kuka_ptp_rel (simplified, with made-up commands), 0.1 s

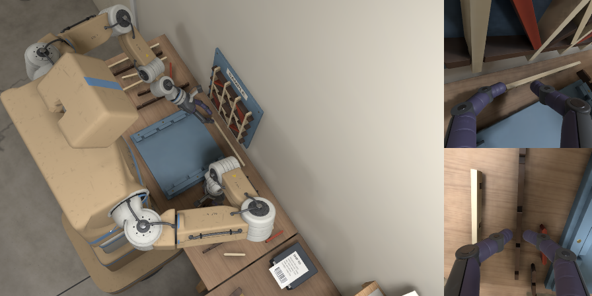R joints 91 32 -119 118 -64 -12 78, 300 -235 908, 0 0 -100, -9 100 0, 13, tips 0 -15 146, 0 14 147. L joints 77 22 -129 94 8 -28 -146, 473 40 908, 55 -56 -62, -39 -83 41, 33, tips 0 25 146, 0 -24 146. Torso joints 600. Base. Camera -25 -498 2444, 28 25 -93, 83 -55 10

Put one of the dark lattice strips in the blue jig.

R: PTP_REL {A1 -0.24, A2 -0.17, A3 -0.03, A4 -0.26, A5 0.11, A6 -0.14, A7 -0.08}
R: GRIP(13.4)
L: GRIP(33.2)
